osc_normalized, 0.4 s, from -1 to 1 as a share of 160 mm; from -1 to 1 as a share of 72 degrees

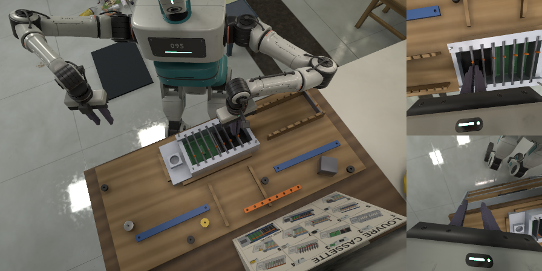R 391 -269 151, 0 0 -100, -13 99 0, 40. L 369 225 89, 0 1 -100, 49 -87 -1, 4. Base. Camera 843 216 1006, -43 -11 -89, -10 99 -7

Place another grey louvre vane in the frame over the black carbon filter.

[0.000, 0.000, 0.000, 0.000, 0.000, 0.000, 0.38, -0.001, 0.000, -0.091, 0.000, 0.000, 0.000, 0.99, 0.000, 0.000, 0.000]
